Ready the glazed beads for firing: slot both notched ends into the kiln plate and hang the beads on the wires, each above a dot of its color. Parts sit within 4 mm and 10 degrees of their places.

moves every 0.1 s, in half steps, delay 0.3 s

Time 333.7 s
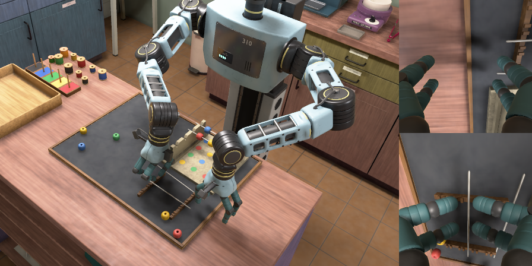C542 R479723450488598485560519578015t519484609i519516609m481516609r481484609e472676534 L526724424497600497425500566080t519548631i519452631m481452631r481548631e598654454

R485498605518506484500
R485518598517508487500
R489536576516506489500
R492544552512504492500
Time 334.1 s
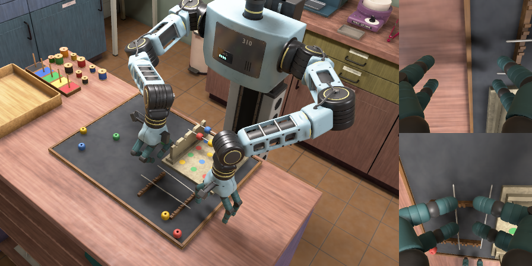C542 R477717462493599491563511577015t519484609i519516609m481516609r481484609e464677539 L526724424497600497425500566080t519548631i519452631m481452631r481548631e598654454

R497544532
R499534517
R499522511501500498500
hold
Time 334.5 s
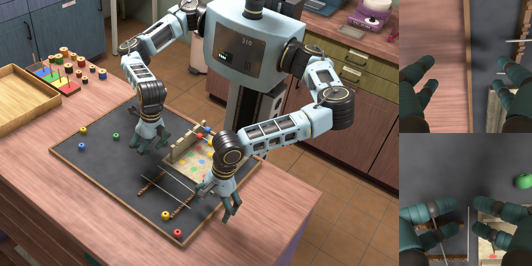C542 R476724474499600499566501576015t519484609i519516609m481516609r481484609e456683547 L526724424497600497425500566080t519548631i519452631m481452631r481548631e598654454

hold
hold
R501498502
hold
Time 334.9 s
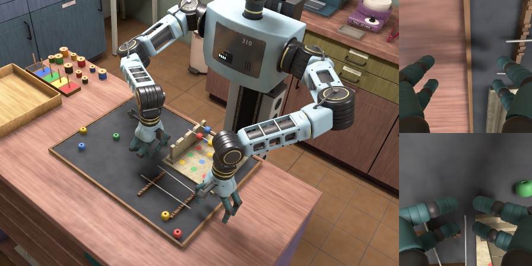C542 R475727475500600500566500576015t519484609i519516609m481516609r481484609e456684548 L526724424497600497425500566080t519548631i519452631m481452631r481548631e598654454

L501502504
L501510504
L501520502
L501530502
L501532502
L501528502
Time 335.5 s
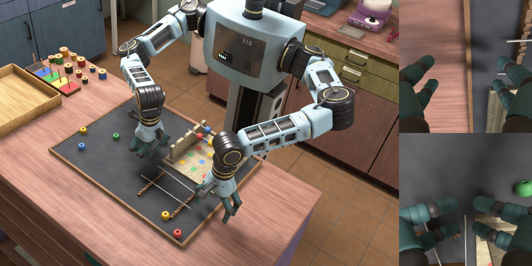C542 R475727475500600500566500576015t519484609i519516609m481516609r481484609e456684548 L526726425497600497425500566080t519548631i519452631m481452631r481548631e598654454

L501516502
L499508504
L496502507
L493500510
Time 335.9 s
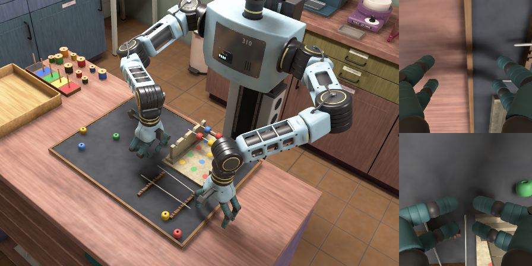C542 R475727475500600500566500576015t519484609i519516609m481516609r481484609e456684548 L526731424497600497425500566080t519548631i519452631m481452631r481548631e597656454

L487500514
L486500517
L486498517e484496501
L486498517e482492501
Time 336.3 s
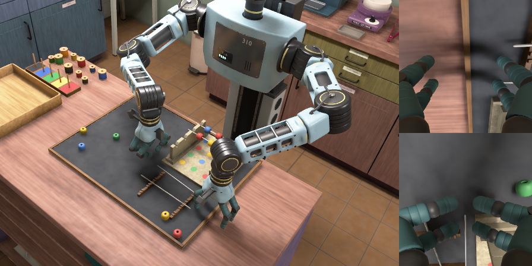C542 R475727475500600500566500576015t519484609i519516609m481516609r481484609e456684548 L525731425497600497424500566080t519548631i519452631m481452631r481548631e596657453

L487498514r500501500e482492501
L491498511e490500501
L493490506e496500501
L499476502e498496501
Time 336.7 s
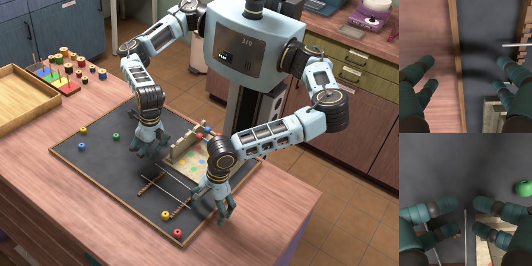C542 R475727475500600500566500576015t519484609i519516609m481516609r481484609e456684548 L523732427497600497425500566080t519548631i519452631m481452631r481547631e595656454

L502464501e502488501
L504460501
L502466501
hold
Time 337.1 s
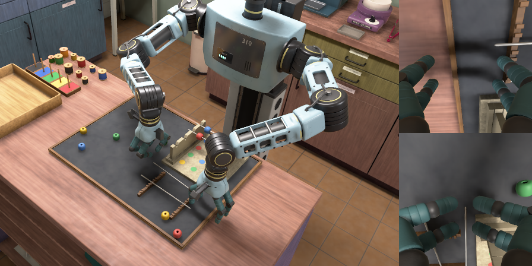C542 R475727475500600500566500576015t519484609i519516609m481516609r481484609e456684548 L522729428497600497425500566080t519548631i519452631m481452631r481548631e594654454

L501490502
hold
hold
R502508501t500501500i500499500m500499500r500501500 L504496501500494500500t500495500i500506500m500506500r500494500
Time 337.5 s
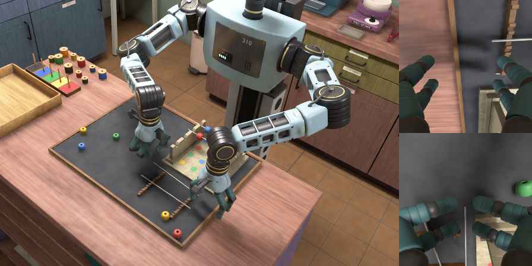C542 R475727475500600500566500576015t519484609i519516609m481516609r481484609e456684548 L522725428497600497425500566080t519548631i519452631m481452631r481548631e595653454

R502518501i500497499m500497499r500503499 L506494498500486500500t500488500i500512500m500512500r500488500
R504532499t500503500i500497500m500497500r500503500 L511492495500474500500i500512500m500512500r500488500
R504542499t500501499i500498499m500498499r500502499 L517490493500464500500t500489500i500512500m500512500r500488500
R504544499t500500501i500500501m500500501r500500501 L522486489502450499500t500488500i500512500m500512500r500488500
R502538501t500501499i500498499m500498499r500502499 L527484486502440499500t500488500i500512500m500512500r500488500
